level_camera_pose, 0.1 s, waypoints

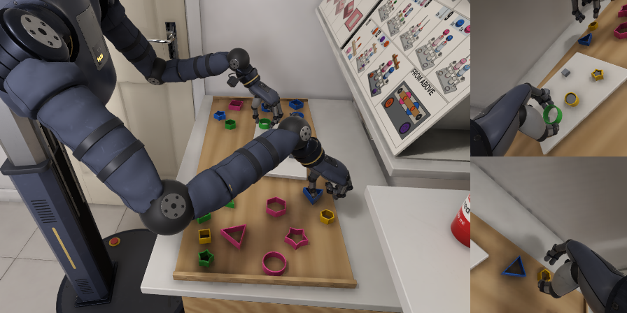R 231 580 589, 0 100 0, 100 0 0, 39, tips 15 19 125, 24 74 125, 7 74 125, -10 40 66, -22 40 59. L 102 579 931, 0 100 0, -94 0 34, 35, tips 15 -20 124, 24 -70 126, 6 -70 125, -10 -40 58, -21 -40 53. Base. Camera 660, 0 62 79, 100 0 0
R558645397500600500600500500039t500500500i500500500m500500500r500500500l500500500 L526645483500600500406500534035t500500500i500500500m500500500r500500500l500500500 B500500500

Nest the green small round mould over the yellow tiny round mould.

R560648391500600500600500494041r500501500 L526645472500600500412500547020t501489498i500506498m500505498r499498498l500499498 B500500501
